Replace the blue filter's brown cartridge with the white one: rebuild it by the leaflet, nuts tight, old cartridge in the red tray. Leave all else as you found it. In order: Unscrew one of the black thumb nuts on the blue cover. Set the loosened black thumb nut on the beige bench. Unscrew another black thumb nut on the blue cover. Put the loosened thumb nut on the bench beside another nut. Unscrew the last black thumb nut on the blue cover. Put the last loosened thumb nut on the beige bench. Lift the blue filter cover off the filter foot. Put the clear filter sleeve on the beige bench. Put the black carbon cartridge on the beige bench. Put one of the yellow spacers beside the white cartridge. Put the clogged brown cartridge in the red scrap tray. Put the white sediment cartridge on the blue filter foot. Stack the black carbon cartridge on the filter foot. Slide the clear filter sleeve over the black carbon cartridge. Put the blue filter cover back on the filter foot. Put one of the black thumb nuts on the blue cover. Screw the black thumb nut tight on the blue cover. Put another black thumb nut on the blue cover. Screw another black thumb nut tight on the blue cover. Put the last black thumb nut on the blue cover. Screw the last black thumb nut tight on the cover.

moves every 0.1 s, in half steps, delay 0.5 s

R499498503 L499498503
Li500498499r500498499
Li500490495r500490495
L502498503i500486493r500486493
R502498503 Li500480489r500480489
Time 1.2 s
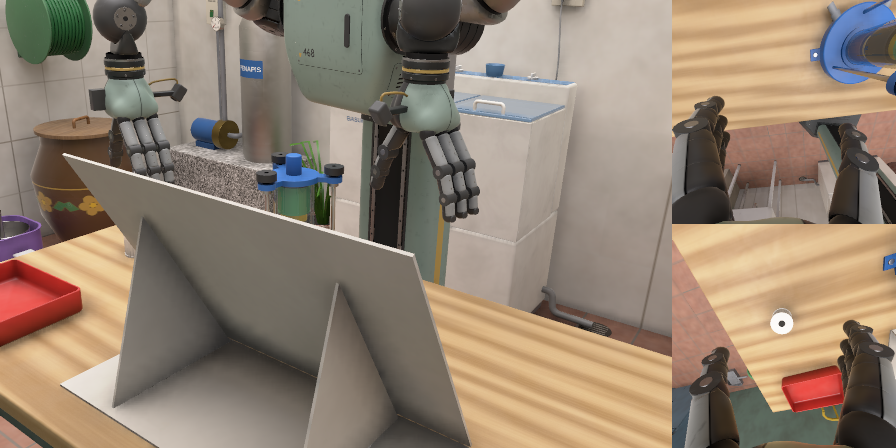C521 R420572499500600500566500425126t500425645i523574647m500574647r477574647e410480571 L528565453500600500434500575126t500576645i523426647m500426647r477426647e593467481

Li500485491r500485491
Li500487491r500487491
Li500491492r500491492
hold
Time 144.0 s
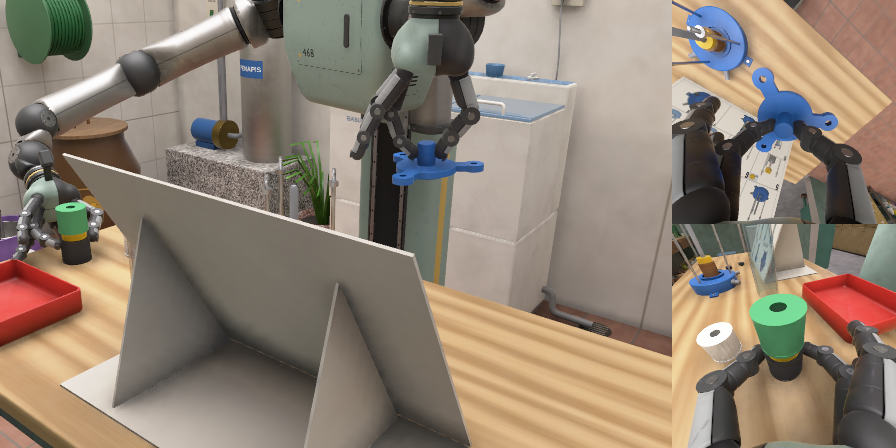C521 R394600492558534426421500438039t500471645i523577645m500527646r477589640e391550611 L527545435500600500599500489015t500517644i523423645m500485646r477419644e583456484

Rm500501500
R498498508t500497500i500502499m500503500r500501499
R491498517t500493500i500510495m500507500r500505496
R480498530t500492500i500517491m500508500r500507495
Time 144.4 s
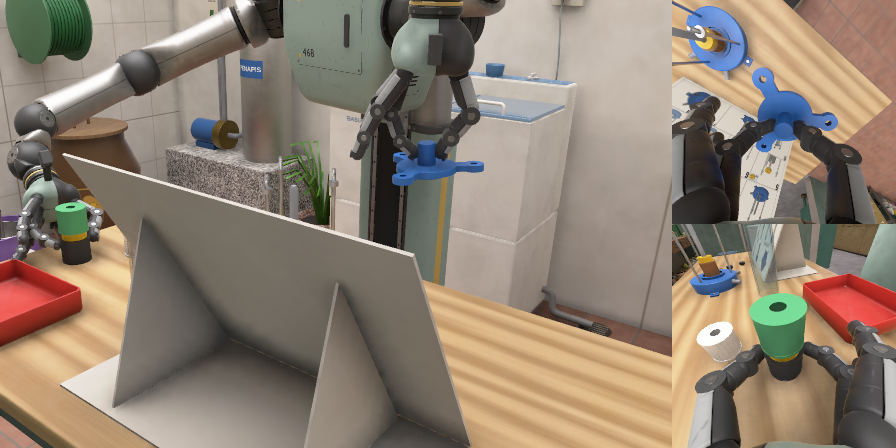C521 R394601492559534426422500438042t500469645i523577645m500528646r477589640e391550610 L527545435500600500599500489015t500517644i523423645m500485646r477419644e583456484

R471496539t500494500m500506500r500510493
R467494548t500497500i500515490m500503500r500509493
R472488552t500502500i500511491m500498500r500507494
R490472549t500501500m500499500
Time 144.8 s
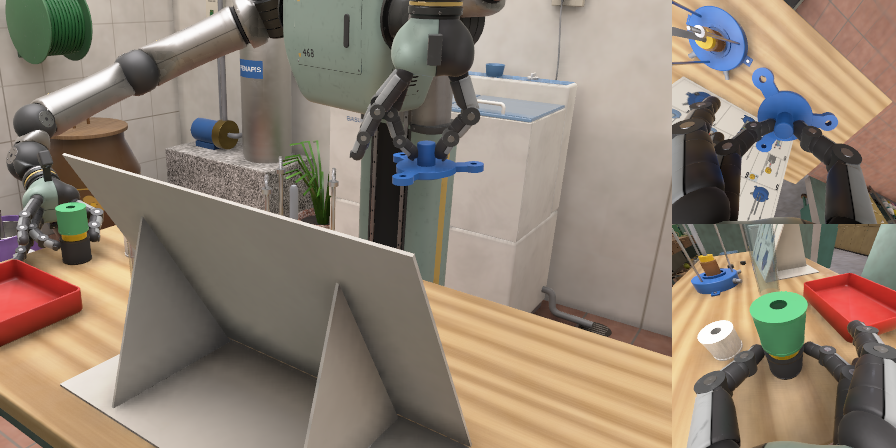C521 R394601493559534427422500437045t500468645i523578645m500531646r477589640e391549610 L527545435500600500599500489015t500517644i523423645m500485646r477419644e583456484

R512454542t500507499i500502498m500489499r500502498
R535436533t500501500i500502498m500499500r500501498e494488563
R551420526m500499500e497486564
R562416521500500500500t500509499i500498502m500488498r500501499e500490557
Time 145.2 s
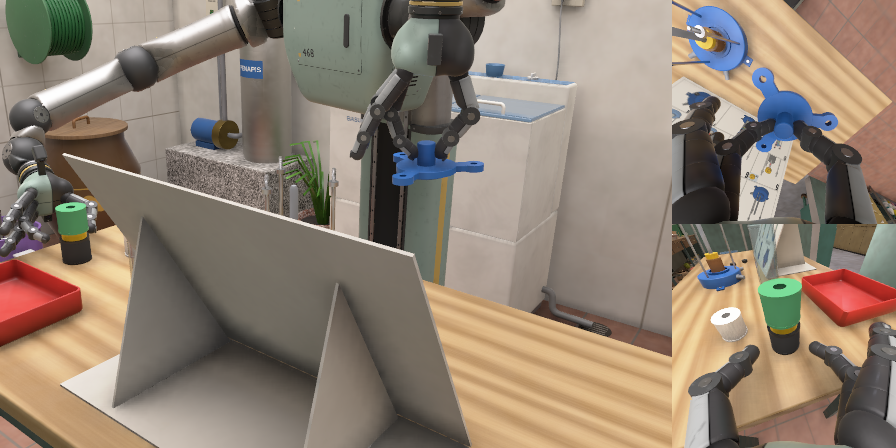C521 R387600502559534427422500438058t500462645i523597634m500537646r477598633e389548615 L527545435500600500599500489015t500517644i523423645m500485646r477419644e583456484

R564420517t500501500i500501500m500499500r500504496e501492547
R569438505r500504496e503498530
R577458494m500506501e505506513
R586484477499500498500e506518494
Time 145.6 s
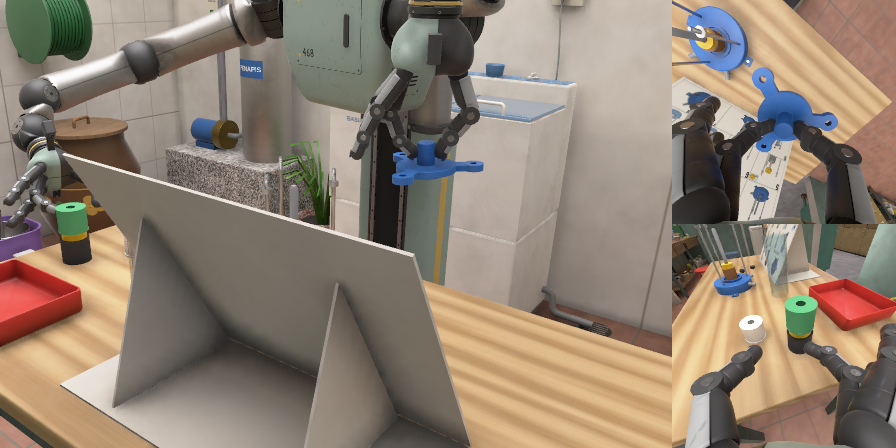C521 R391589510559534427422500438049t500465644i523601630m500532646r477600632e387546628 L527545435500600500599500489015t500517644i523423645m500485646r477419644e583456484

R592504467
R595514461r500504496
R596516458
R599520456
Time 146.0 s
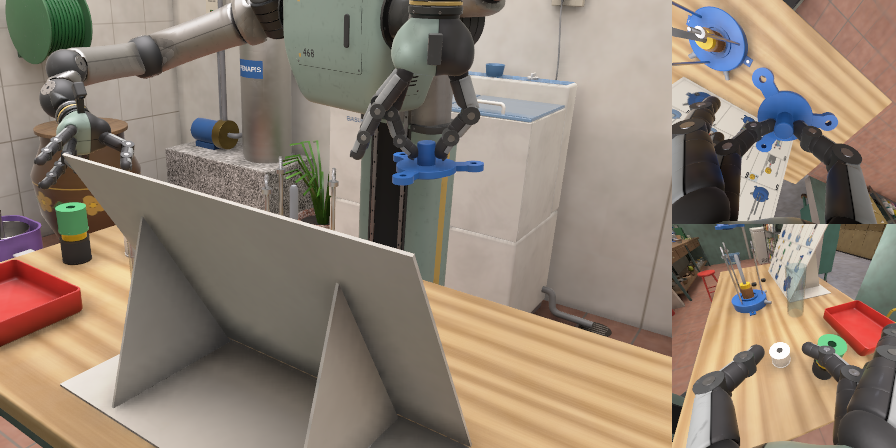C521 R406574512558534426422500438045t500467644i523603629m500530646r477599633e388544639 L527545435500600500599500489015t500517644i523423645m500485646r477419644e583456484

R598522457r500504496
R596520458
R596520458500502500500e522532444
R598520457
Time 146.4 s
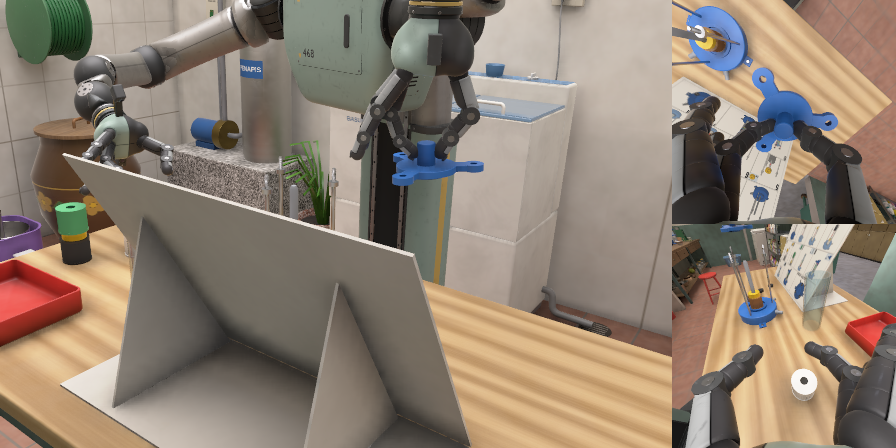C521 R426575504558534426422500438048t500466644i523603629m500532646r477598633e389549635 L527545435501600500599500489015t500517644i523423645m500485646r477419644e583456484

R594518459r500506494
R585516464
R575514470r500504496 Lt500482492m500530484
R550508479r500504496
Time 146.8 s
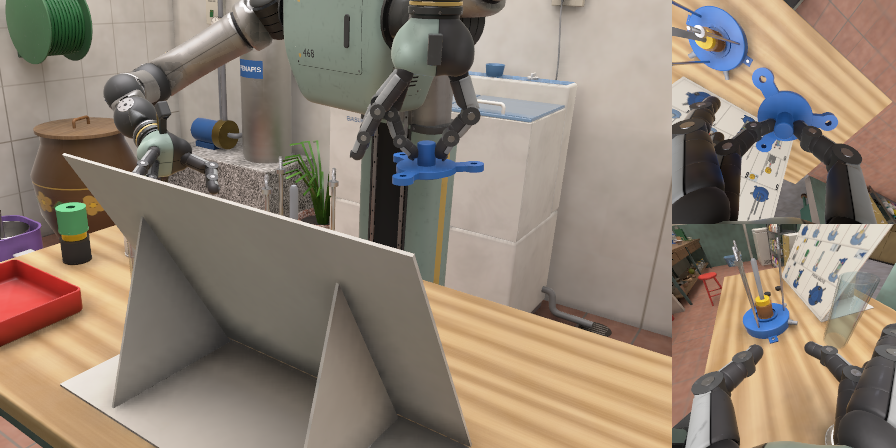C521 R447580494559534426422500438048t500466644i523603629m500532646r477598633e393558624 L527545435500600500599500489015t500517644i523423645m500485646r477419644e583456484

R532506487
R514502497r500504496
hold
hold
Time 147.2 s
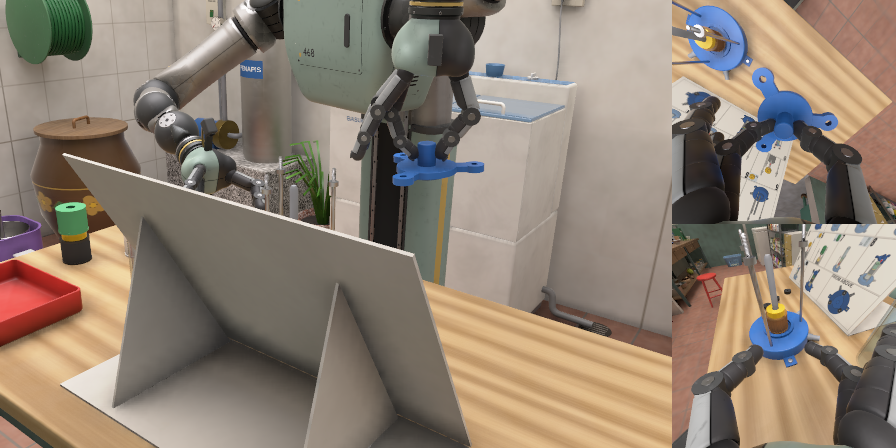C521 R466584485558534426421501438048t500466645i523603629m500532646r477599632e400565611 L527545435500600500599500489015t500518644i523423645m500485646r477419644e583456484

hold
Rr500504496
hold
hold
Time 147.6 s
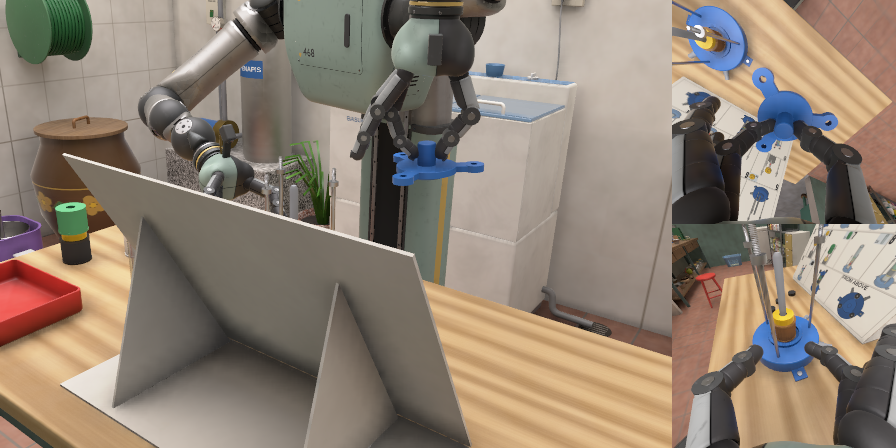C521 R472586482558534426421501438048t500466645i523603629m500532646r477598633e403568606 L527545435500600500599500489015t500518644i523423645m500485646r477419644e583456484

R505502497
R513504486r500504496e505498481
R524506473498500501500e513500465
R530508460
R540510453
R541506450501502502500r500504496
R536502457
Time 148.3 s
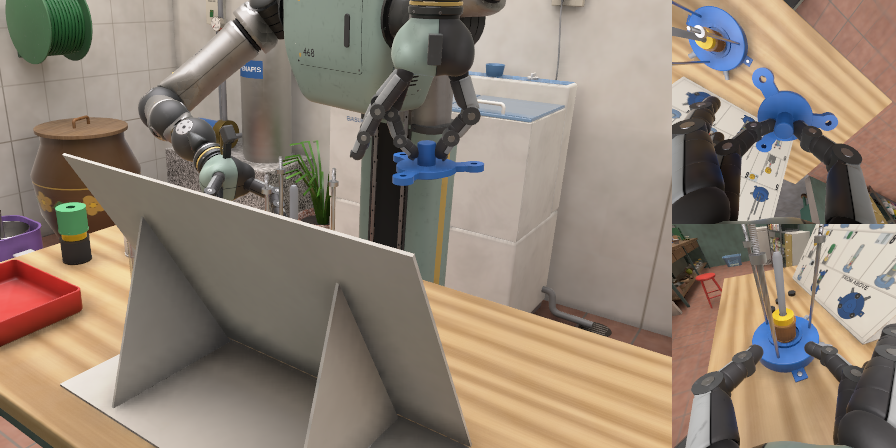C521 R473586481558534426421501439048t500466645i523603629m500532646r477598633e404569606 L527545435500600500599500489015t500518644i523423645m500485646r477419644e583456484

R527500467t500501500m500499500r500505495
R517500481t500505500m500495500
R509498491t500508500m500492500
hold
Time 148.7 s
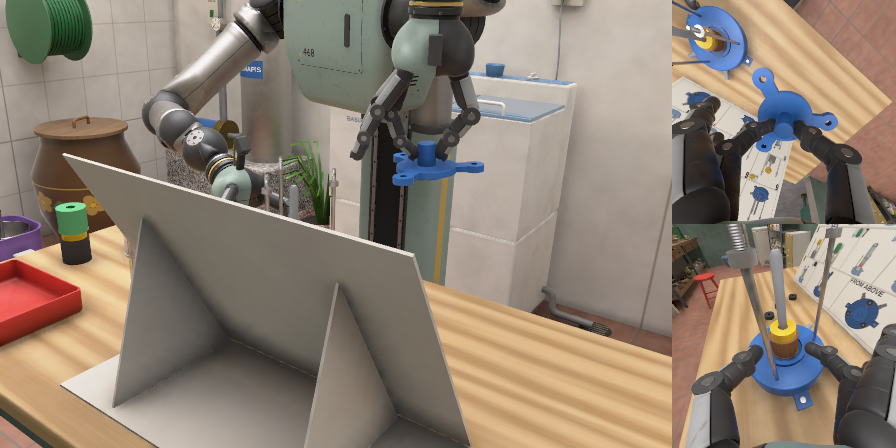C521 R480588472558534426421500438048t500466645i523603629m500532646r477598634e408570597 L527545435500600500599500489015t500518644i523423645m500485646r477419644e583456484

Rt500504500i500499501m500495499r500504496
Rt500500501i500500499m500500501r500505496
Rm500501500
Rt500504499i500499500m500493499r500504497
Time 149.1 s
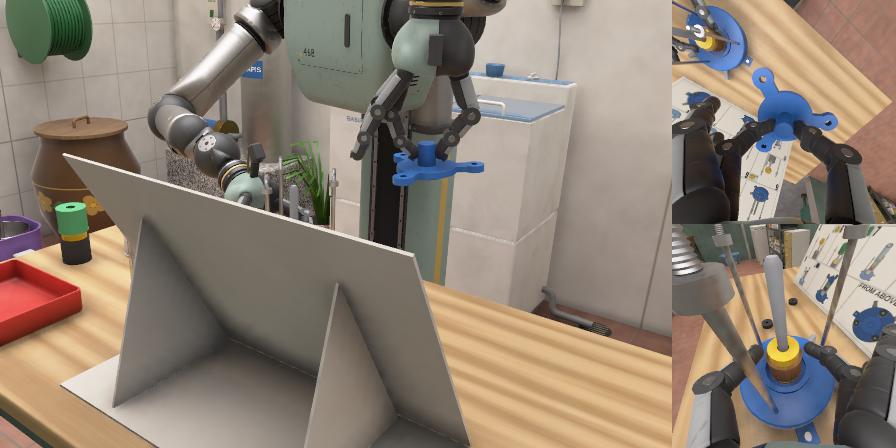C521 R485589465557535426421500439044t500468645i523603629m500530646r477598633e413570589 L527545435500600500599500489015t500518644i523423645m500485646r477419644e583456484

Rt500510497i500498502m500485495r500499501
R502490503t500514495i500496503m500480493r500494505
R502478503t500513496i500495504m500482494r500493506e492488493
R499456503i500494505r500493506
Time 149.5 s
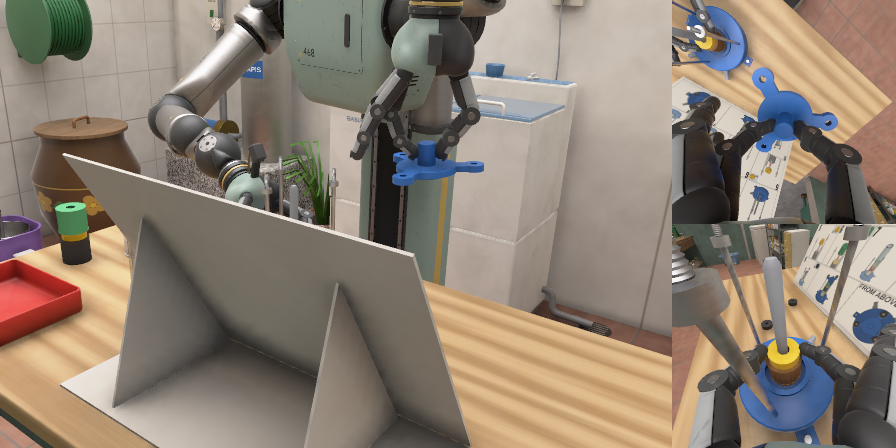C521 R486589464557535426421500439035t500472645i523602630m500525647r477599633e414570588 L527545435500600500599500489015t500518644i523423645m500485646r477419644e583456484

R499440503i500493505m500482494r500493505
R501424502i500495503
R501418502r500496503
R499414503i500501499r500496503e483460477
